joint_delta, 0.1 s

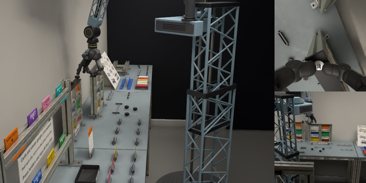R joints -47 60 -9 103 23 19 8, 550 413 1085, 2 0 -100, 97 23 2, 9, tips 0 -19 158, 30 104 172, 0 13 160, -30 104 171. Torso joints 926. Base. Camera -1246 1717 1621, 70 -66 -28, -69 -73 1

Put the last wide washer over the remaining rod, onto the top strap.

R501503502499500497499491t500502498i500501500m500496498r500500500 B500500500
